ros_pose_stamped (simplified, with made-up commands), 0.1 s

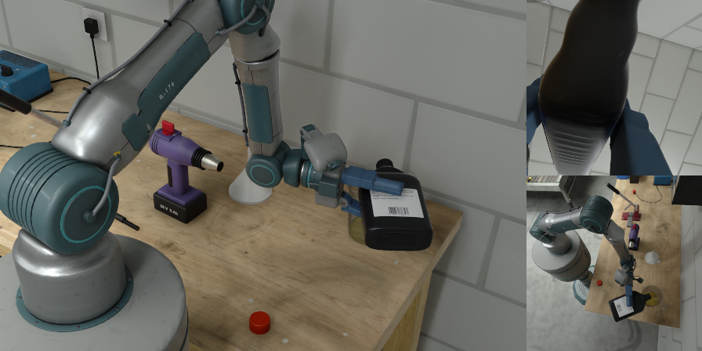R 322 -519 1098, -32 -95 -1, -3 0 100, 62. Camera -729 -310 1846, 82 3 -57, 4 -100 1
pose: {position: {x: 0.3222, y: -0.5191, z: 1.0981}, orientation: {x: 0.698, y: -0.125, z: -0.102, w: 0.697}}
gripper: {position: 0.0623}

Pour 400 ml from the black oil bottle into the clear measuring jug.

pose: {position: {x: 0.3225, y: -0.5198, z: 1.1004}, orientation: {x: 0.697, y: -0.121, z: -0.106, w: 0.699}}
gripper: {position: 0.0470}
